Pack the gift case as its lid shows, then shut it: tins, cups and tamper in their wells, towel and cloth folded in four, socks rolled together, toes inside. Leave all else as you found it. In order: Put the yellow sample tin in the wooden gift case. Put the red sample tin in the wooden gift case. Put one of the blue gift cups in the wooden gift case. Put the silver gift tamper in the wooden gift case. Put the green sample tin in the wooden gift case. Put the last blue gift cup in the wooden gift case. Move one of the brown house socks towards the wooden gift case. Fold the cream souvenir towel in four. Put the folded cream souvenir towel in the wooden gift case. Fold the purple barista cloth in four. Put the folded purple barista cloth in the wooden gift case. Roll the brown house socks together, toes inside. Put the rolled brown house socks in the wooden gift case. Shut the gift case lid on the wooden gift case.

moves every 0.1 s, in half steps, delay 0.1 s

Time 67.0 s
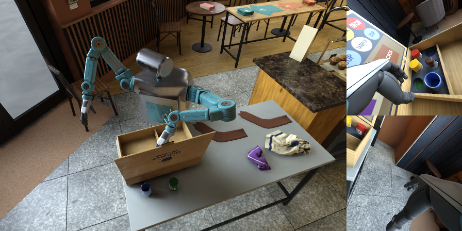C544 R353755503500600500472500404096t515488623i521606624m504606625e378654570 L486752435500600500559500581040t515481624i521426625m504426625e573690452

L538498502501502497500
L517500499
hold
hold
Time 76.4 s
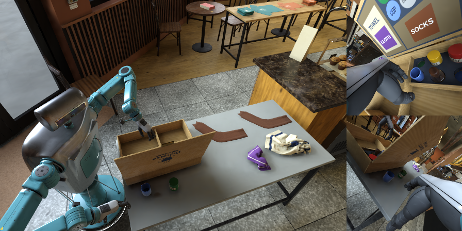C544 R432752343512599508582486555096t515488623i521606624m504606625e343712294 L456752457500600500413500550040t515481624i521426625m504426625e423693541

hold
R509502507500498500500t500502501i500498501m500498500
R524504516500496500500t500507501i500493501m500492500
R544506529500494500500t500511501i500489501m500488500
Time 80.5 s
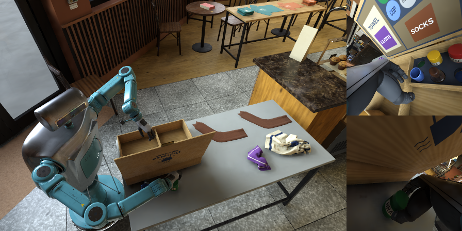C544 R499775394511598514561482577059t515509625i521583626m504584625e419729332 L456752457500600500413500550040t515481624i521426625m504426625e423693541

Rt500503500i500499500m500499500
Rt501510499i500494499m500500499
Rt502518497i499489498m500498499
Rm500496499
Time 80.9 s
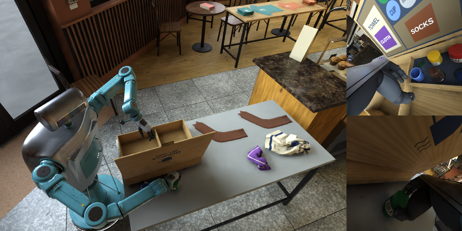C544 R499775393511598514561482577048t515515625i521578626m504578625e419729332 L456752457500600500413500550040t515481624i521426625m504426625e423693541

Rt501520496i499484497m500492498
hold
hold
R500492500m500494499
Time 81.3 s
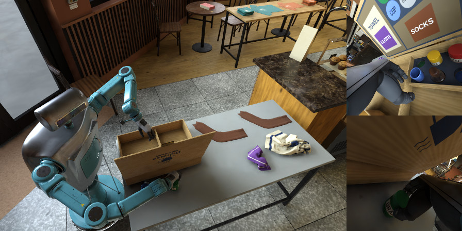C544 R499775394511598514561482577046t515516624i521578625m504576625e419729332 L456752457500600500413500550040t515481624i521426625m504426625e423693541

R499480498
R500460496
R498446494
R490440487 L499500509500498500500
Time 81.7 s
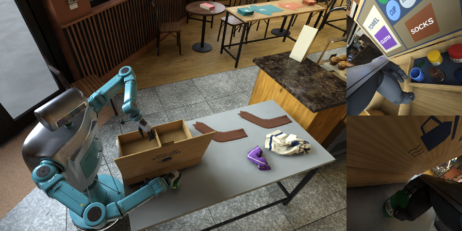C544 R499769393511598514561482577046t515516624i521578625m504576625e419727331 L456752457500600500413500550040t515481624i521426625m504426625e423693541

R478442479500504500500e486464467 L500500522500496500500
R459454463500508500500 L499500539500492500500
R441466446500510500500 L499500556500490500500
R430472436501514502500 L501500565500488500500
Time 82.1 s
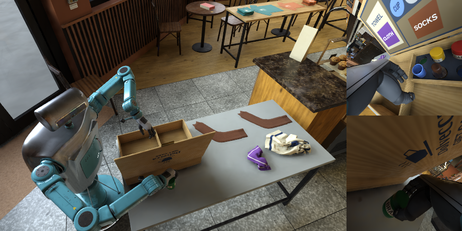C544 R492759387512598513564482575046t515516624i521578625m504576625e415721324 L456752463500600500411500546040t515481624i521426625m504426625e419695545

R427474433501514502500 L501500571500486500500
R425476434501514502500 L499500572500484500500
R423476434501514502500 L498500570500486500500
R420480438500514500500e413480445 L498500568502486499500
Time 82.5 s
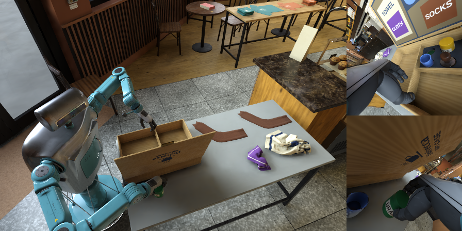C544 R477753373513598512572482567046t515516624i521578625m504576625e399718308 L456752478500600499407500537040t515481624i521426625m504426625e407703555

R415484442498514501500 L496500564502486499500
R410488449499516503500 L490500560500486500500
R407490454501516502500 L489500557500486500500
R411492457501516502500 L488500555503488501500
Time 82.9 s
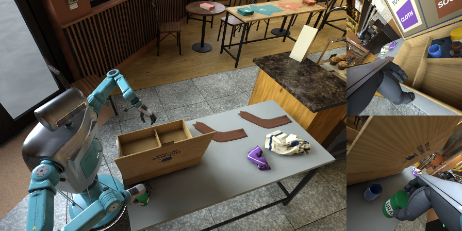C544 R458750361514598510579482559046t515516624i521578625m504576625e379715297 L455752492500600499404500527040t515481624i521426625m504426625e394711560

R419492460501514502500 L490498549503488501500
R440494471500510500500 L493500535500492500500
R463498483498506501500 L495500524500494500500
R484500492
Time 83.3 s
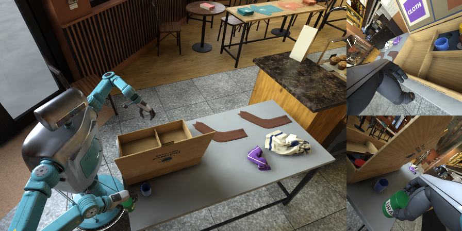C544 R443748353516598509584482551046t515516624i521578625m504576625e359713293 L453752501500600500402500520040t515481624i521426625m504426625e385716562

hold
R500500500501500502500
hold
B499501499
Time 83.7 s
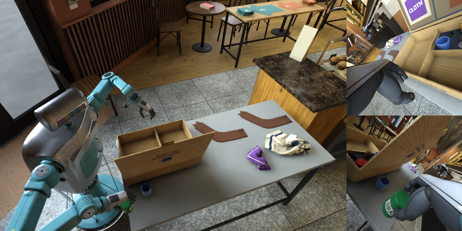C544 R441749353515599509584483551046t515516624i521578625m504576625e356713293 L453752502500600500402500519040t515481624i521426625m504426625e383717563

B492504496
R500498500 B480509491
B466514485
B456518480
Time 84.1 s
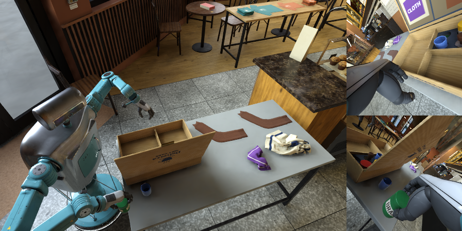C544 R437749353514599509585483550046t515516624i521578625m504576625e351713295 L451752502500600500402499520040t515481624i521426625m504426625e382717564

B450521477
B450522477
B454521478
B462517482
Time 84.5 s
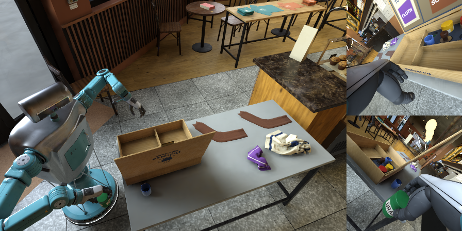C544 R409748361515599507589483543046t515516624i521578625m504576625e323713307 L434752508500600500404500528040t515481624i521426625m504426625e371717574

B473511488
B487505494
hold
hold
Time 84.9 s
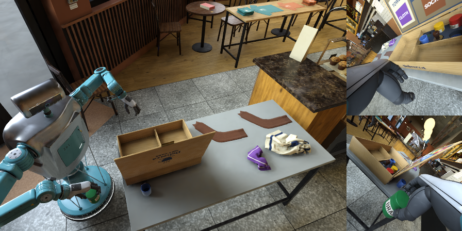C544 R397748364516599507590483540046t515516624i521578625m504576625e306713315 L427752511500600500405500531040t515481624i521426625m504426625e365717580

hold
hold
hold
hold
R503500512500502500500
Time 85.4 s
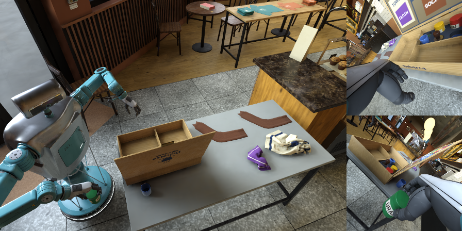C544 R398748364516599507590483540046t515516624i521578625m504576625e306713315 L427752511500600500405500531040t515481624i521426625m504426625e366717579

R505498528500506500500
R509498555500514500500
R514498576500518500500
R518498590499520498500
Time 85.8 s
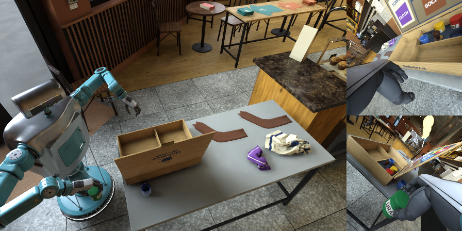C544 R399748368516599506591483537046t515516624i521578625m504576625e312713315 L427752511500600500405500531040t515481624i521426625m504426625e366717579

R519498594500522500500
R522498595500524500500e637500532
R525498593502522499500e640498551
R538498582502520499500e626498559
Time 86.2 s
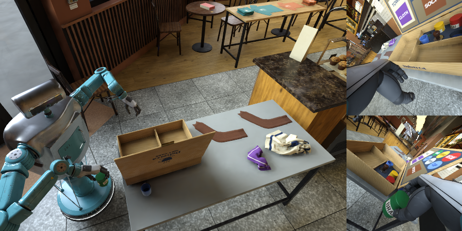C544 R403748390516599503596483521046t515516624i521578625m504576625e337714319 L427752511500600500405500531040t515481624i521426625m504426625e366717579

R554500569500516500500e611498565
R570500555500512500500e589498563
R582502546500510500500e572500559
R587500542501508497500e561500559
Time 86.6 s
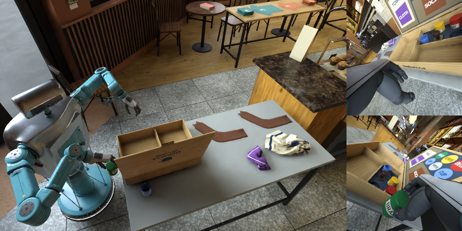C544 R414748405517599501598483508046t515516624i521578625m504576625e361714332 L427752511500600500405500531040t515481624i521426625m504426625e366717579

R588500541501508497500
R588500541500508500500
R588500541500508500500
R590500541499508498500
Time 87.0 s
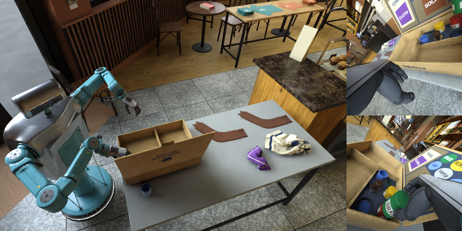C544 R431748413517599500599483502046t515516624i521578625m504576625e374714345 L427752511500600500405500531040t515481624i521426625m504426625e366717579

R591502536501508497500
R593504531501510497500e533496569
R594504524501510497500e529494570
R595506519499510498500e527496576
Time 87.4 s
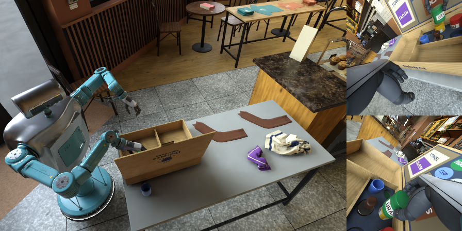C544 R453749422517599499598483495046t515516624i521578625m504576625e383714361 L427752511500600500405500531040t515481624i521426625m504426625e366717579

R589510515500510500500
R573514509501508497500
R551518503501506497500
R529518497
